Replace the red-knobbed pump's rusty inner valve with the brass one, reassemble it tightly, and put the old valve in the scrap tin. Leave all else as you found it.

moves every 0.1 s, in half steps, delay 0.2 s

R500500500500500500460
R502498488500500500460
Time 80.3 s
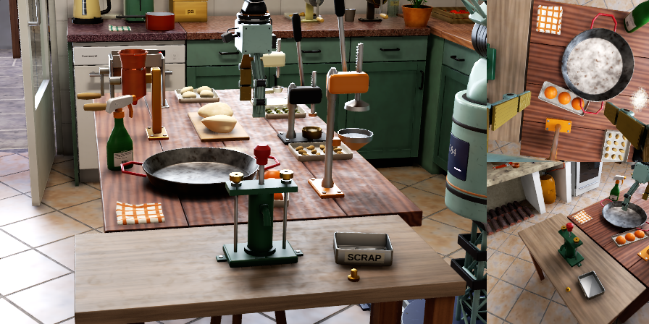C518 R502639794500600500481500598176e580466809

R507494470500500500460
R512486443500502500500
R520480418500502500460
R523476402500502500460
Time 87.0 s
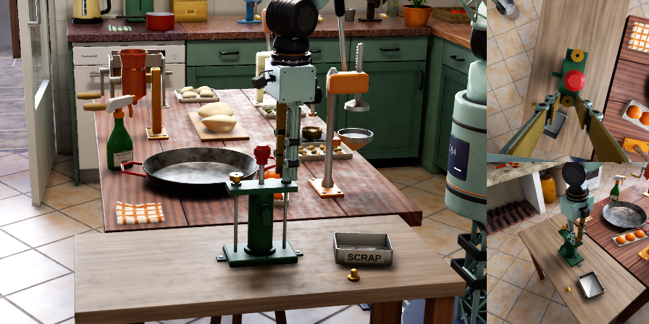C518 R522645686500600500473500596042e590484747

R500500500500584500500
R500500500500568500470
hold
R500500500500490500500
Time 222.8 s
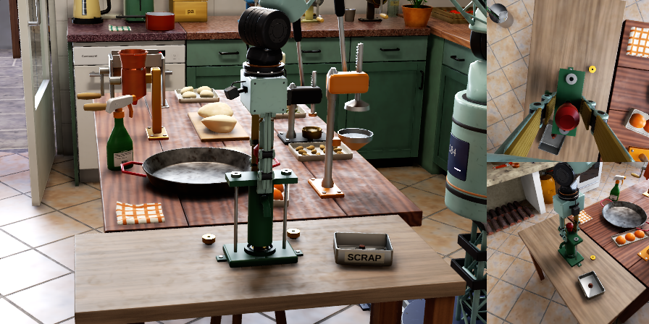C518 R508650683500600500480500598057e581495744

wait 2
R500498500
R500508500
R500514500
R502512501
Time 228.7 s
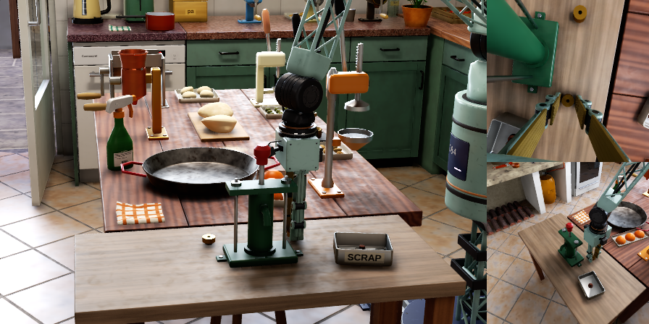C518 R529692712500600500480500598041e573503745

hold
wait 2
R500480500500492500500
R501456496500484500500
R502424488500476500500
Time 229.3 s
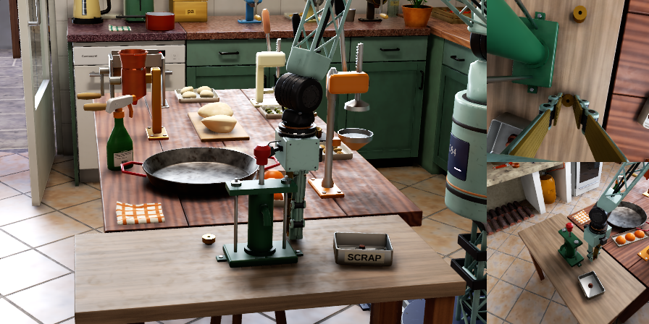C518 R529692712500600500480500598029e573503745

R506406479500470500500
R507392470501464498500
R508390467503462499500
R507392464503462499500
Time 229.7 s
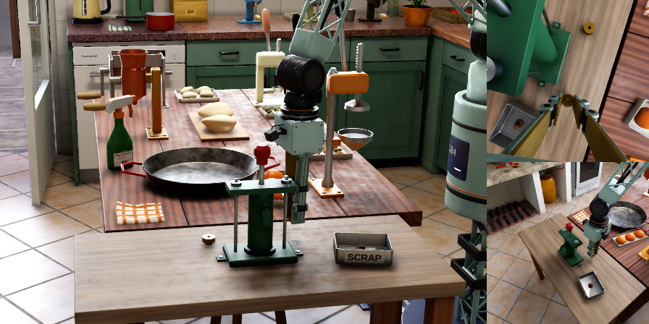C518 R530679710499600499464500593029e579493748

R507392464501462498500
R498396459501462498500
R489408453501462498500
R472432443501466498500
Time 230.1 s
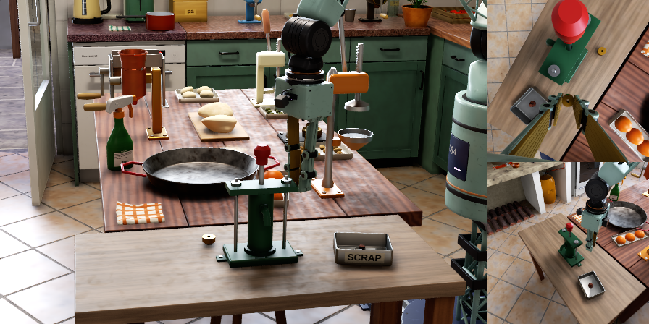C518 R531655703499600500440499580029e590480752

R459456436498468499500
R459488442498474499500
R468506459497482501500
R484512479
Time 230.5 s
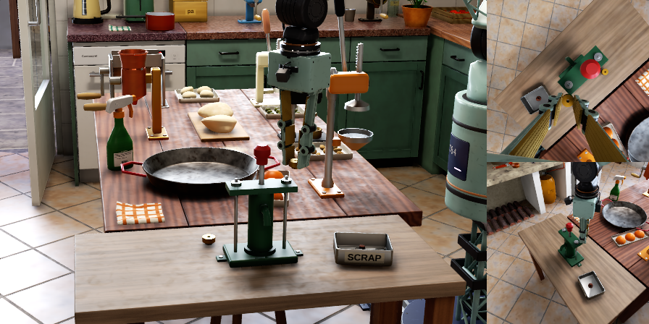C518 R526640692500600501421500562029e594479751

R495506492
R501502498499500502500
hold
hold
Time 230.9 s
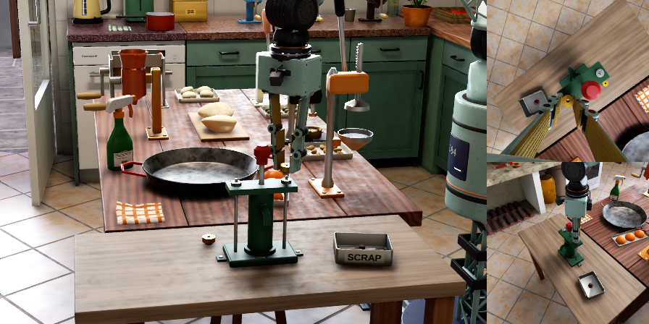C518 R522641686500600500417500555029e591483748

R499506502
R499514502
R499516502
R500512500
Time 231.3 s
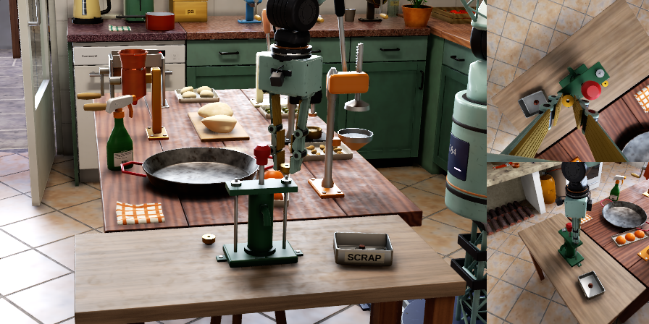C518 R522641686500600500416500555029e591483747

R500506500
hold
R500502500
hold
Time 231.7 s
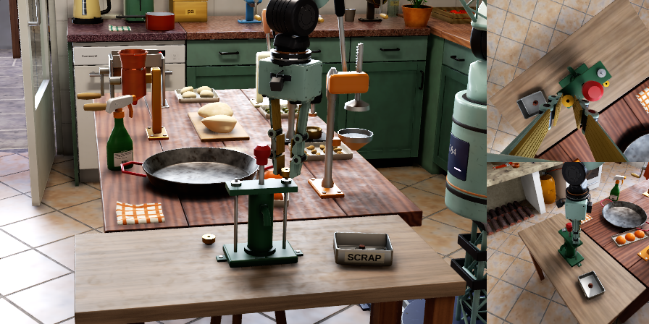C518 R522643686500600500416500555029e590484747

R500502500500506500500
R500502500500534500500
R500502500500564500500
R500502500500578500500
R500502500500582500500
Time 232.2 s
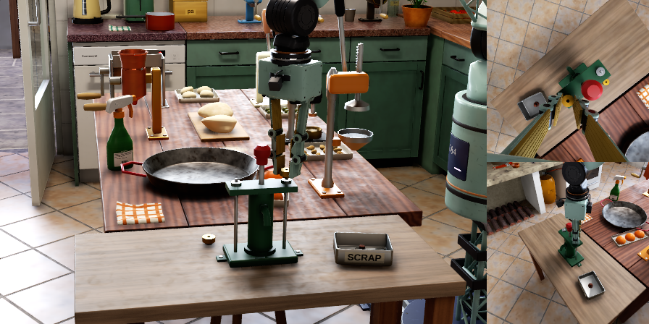C518 R522643686500600500419500558029e590484747

R500502500500582500500
R498502499500582500500
R498502499500582500500
R498502499500582500500
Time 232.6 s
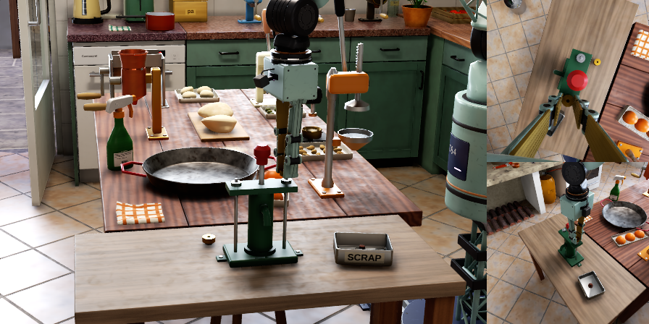C518 R522643686500600500470500595029e590484747

R500502500500582500500
R500502500500582500513
R499502502500560500500
hold
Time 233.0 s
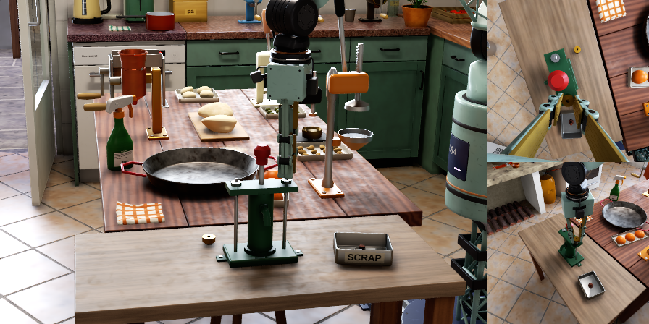C518 R522644686500600500530500595029e590484747

R500500500500480500500
R501500498500442500500
R501500498500420500500
R500500500500416500500
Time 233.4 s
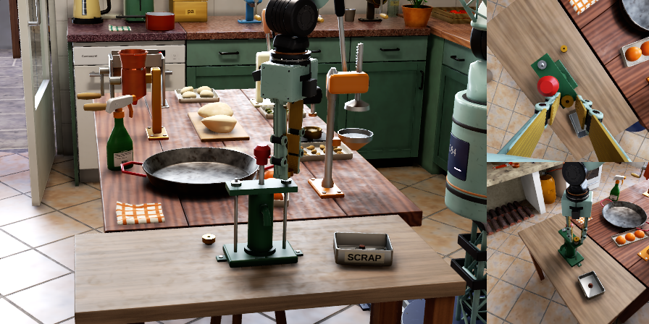C518 R522644686500600500549500587042e590484747

R500498500500416500500
R500500500500416500500
R500500500500416500500
R500500500500416500500
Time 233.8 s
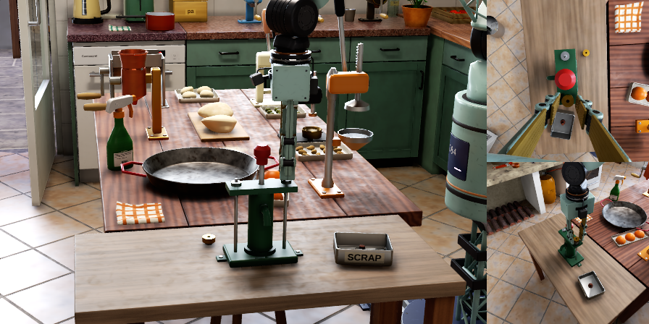C518 R522644686500600500492500600042e590484747

R500500500500416500500
R500500500500416500470
R500500500500438500500
hold
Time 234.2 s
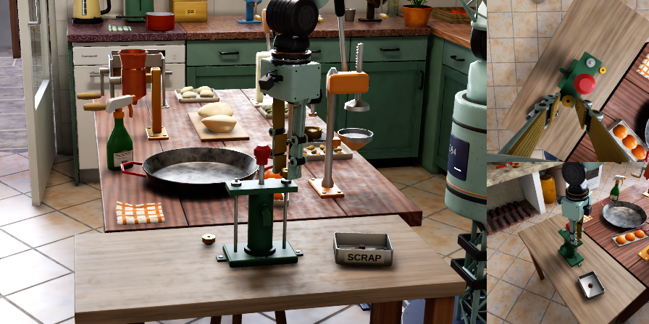C518 R522644686500600500435500576042e590484747

R500500500500520500500
R500500500500558500500
R500500500500578500500
R500500500500584500500
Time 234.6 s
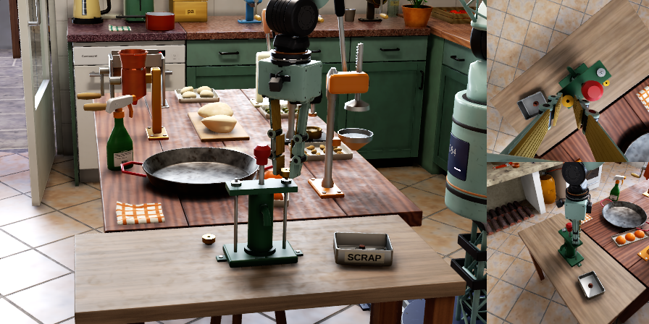C518 R522644686500600500420500560030e590484747

R500500500500586500500
R500500500500584500500
R500500500500584500500
R500500500500584500500
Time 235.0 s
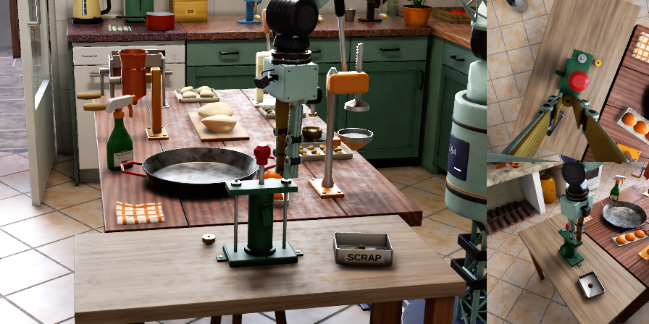C518 R522644686500600500461500592030e590484747

R500500500500584500500
R500500500500584500512
R500500500500562500500
hold
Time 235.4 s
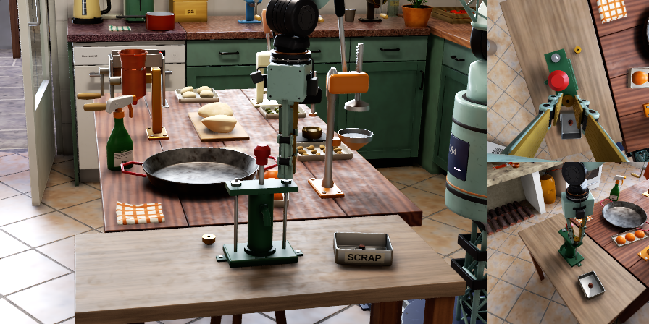C518 R522644686500600500521500598030e590484747

R500500500500482500500
R500500500500442500500
R500500500500420500500
R500500500500416500500
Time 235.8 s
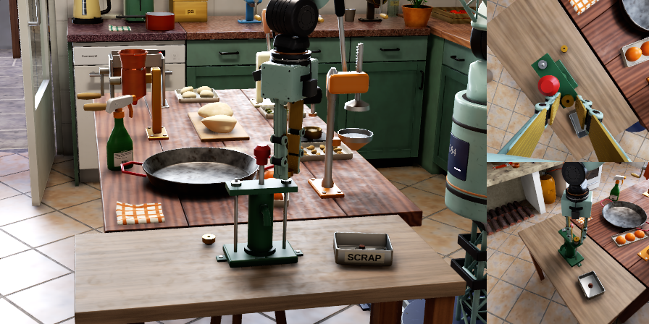C518 R522644686500600500549500587042e590484747

R500500500500416500500
R500500500500414500500
R500500500500416500500
R500500500500416500500
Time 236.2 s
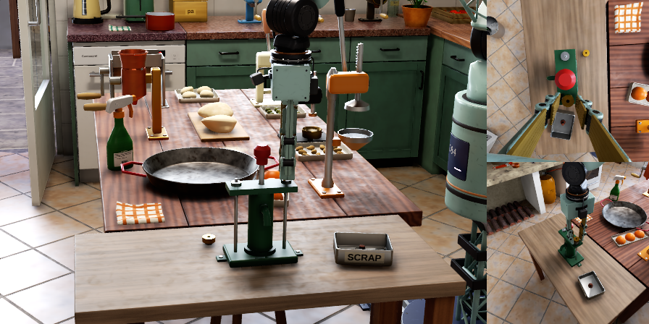C518 R522644686500600500500500600042e590484747

R500500500500416500500
R500500500500416500470
R500500500500440500500
hold
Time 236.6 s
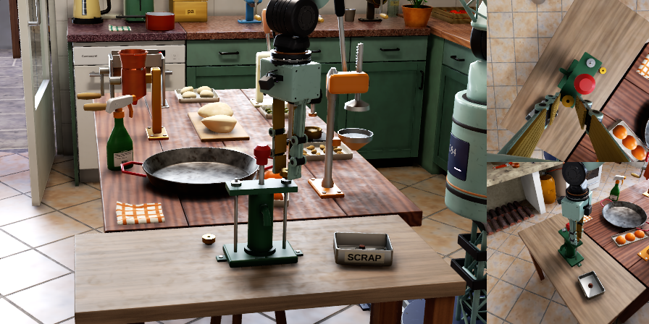C518 R522644686500600500435500576042e590484747

R500500500500518500500
R500500500500556500500
R500500500500580500500
R500500500500586500500
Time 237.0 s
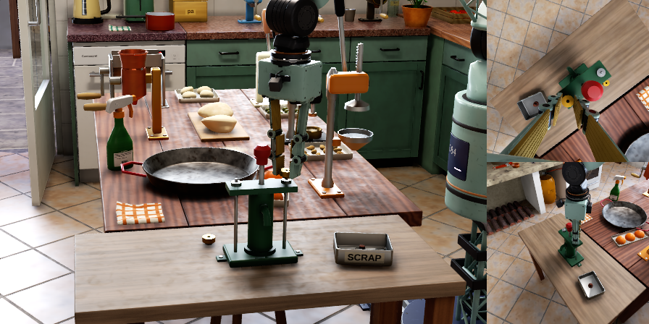C518 R522644686500600500420500560031e590484747

R500500500500586500500
R500500500500584500500
R500500500500584500500
R500500500500584500500
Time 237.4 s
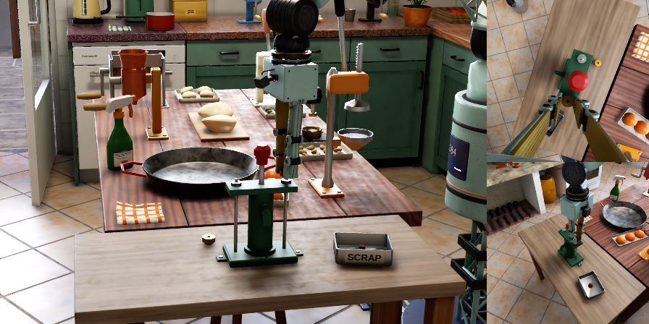C518 R522644686500600500468500595030e590484747

R500500500500584500500
R500500500500584500500
R500500500500562500500
R500500500500528500500
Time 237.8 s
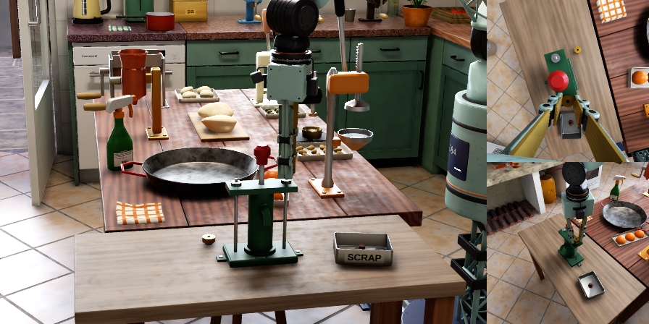C518 R522644686500600500522500598030e590484747

hold
hold
R500500500500498500512
R500500500500490500500
R500500500500462500500
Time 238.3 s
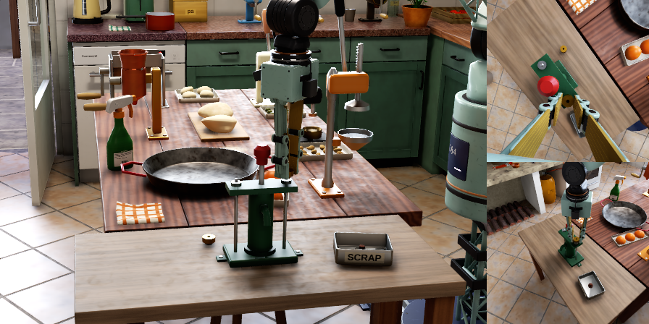C518 R522644686500600500555500584030e590484747

R500500500500434500500
R500500500500418500500
R500500500500416500500
R500500500500416500500
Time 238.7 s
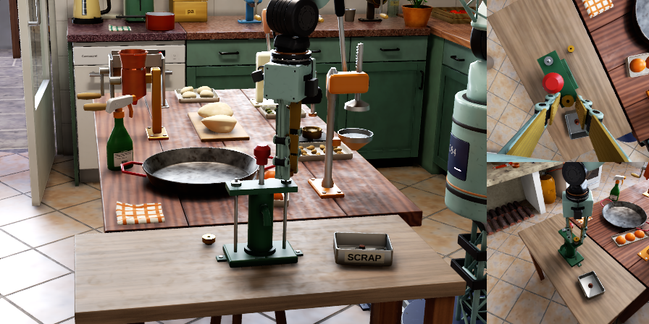C518 R522644686500600500532500595042e590484747

R500500500500416500500
R500500500500416500500
R500500500500416500500
R500500500500416500500
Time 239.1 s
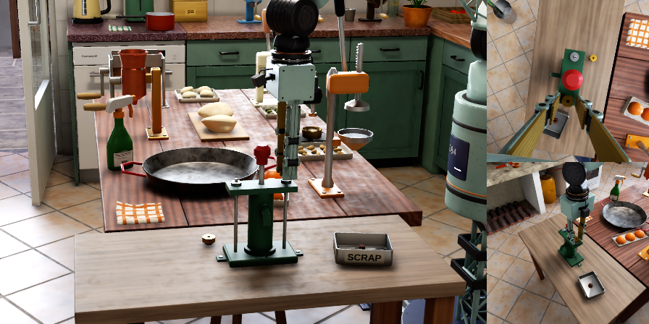C518 R522644686500600500470500596042e590484747

R500500500500422500470
R500500500500452500500
R500500500500490500500
R500500500500536500500
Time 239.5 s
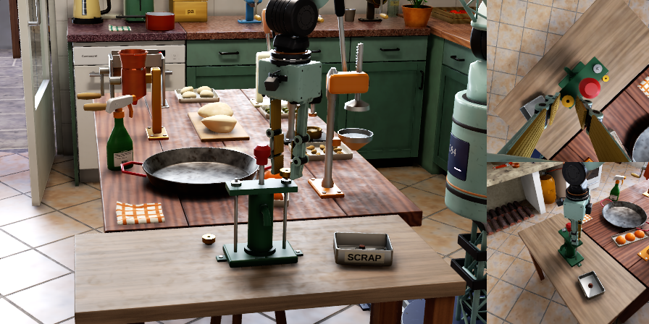C518 R522644686500600500421500562042e590484747

R500500500502568501500
R500500500502584501500
R500500500500586500500
R500500500500584500500
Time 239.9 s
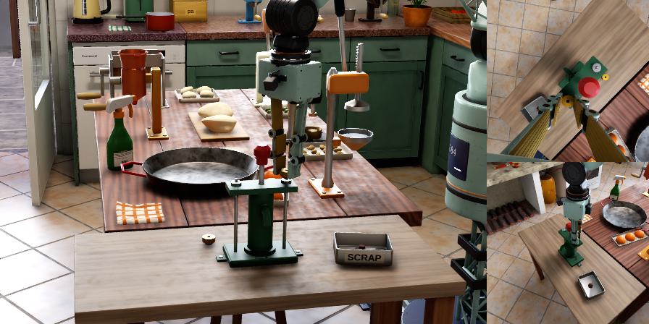C518 R522644686500600500428500569031e590484747

R500500500500584500500
R500500500500584500500
R500500500500584500500
R500500500500584500500
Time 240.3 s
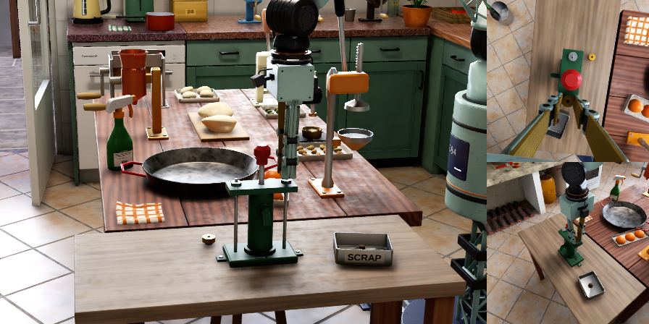C518 R522644686500600500489500599030e590484747

R500500500500578500512
R500500500500548500500
R500500500500510500500
R500500500500464500500
